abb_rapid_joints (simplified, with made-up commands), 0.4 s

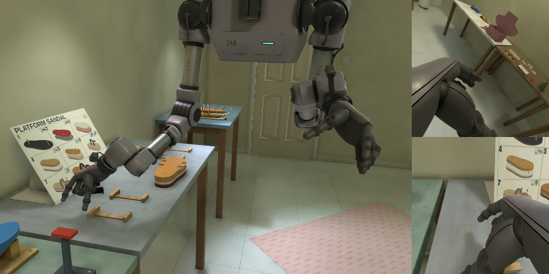R joints -2 4 75 -43 -60 129, 451 -410 62, 50 -5 -87, -16 -99 -4, 60, tips 15 -5 125, 25 97 126, 5 43 75, -11 40 66, -27 38 60. L joints -22 -7 139 -25 -58 101, 410 310 353, 84 -29 -45, -22 -95 20, 96, tips 15 12 123, 26 -105 124, 5 -106 125, -16 -106 122, -40 -102 103. Torso joints 626. Base. Camera 1067 353 526, -86 -44 -26, -46 89 3
T_ROB_R: MoveAbsJ [-2.3,3.8,75.1,-42.5,-59.6,128.9], v10, fine, tool0;
T_ROB_R: g_MoveTo 60.1;
T_ROB_R: Set_thumb [15.1,-4.8,124.6];
T_ROB_R: Set_index [25.1,97.3,125.8];
T_ROB_R: Set_middle [5.0,43.5,74.6];
T_ROB_R: Set_ring [-11.3,40.0,66.5];
T_ROB_R: Set_little [-27.1,37.8,59.9];
T_ROB_L: MoveAbsJ [-22.3,-6.7,139.1,-24.7,-57.8,101.2], v10, fine, tool0;
T_ROB_L: g_MoveTo 96.0;
T_ROB_L: Set_thumb [15.0,12.0,123.1];
T_ROB_L: Set_index [25.9,-105.4,124.4];
T_ROB_L: Set_middle [5.0,-106.2,125.3];
T_ROB_L: Set_ring [-16.1,-106.3,121.7];
T_ROB_L: Set_little [-39.7,-102.0,103.2];
Set_torso [625.9];
Set_base [0.0,0.0,0.0];

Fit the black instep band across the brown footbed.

T_ROB_R: MoveAbsJ [-2.5,3.9,75.3,-42.4,-59.4,128.9], v20, fine, tool0;
T_ROB_R: g_MoveTo 59.9;
T_ROB_R: Set_thumb [15.2,-4.7,124.7];
T_ROB_R: Set_index [25.3,97.3,125.8];
T_ROB_R: Set_middle [5.0,43.5,75.2];
T_ROB_R: Set_ring [-11.3,40.0,67.0];
T_ROB_R: Set_little [-27.1,37.7,60.0];
T_ROB_L: MoveAbsJ [-22.4,-6.8,139.1,-24.8,-57.7,101.1], v20, fine, tool0;
Set_base [-3.0,-0.4,-0.2];
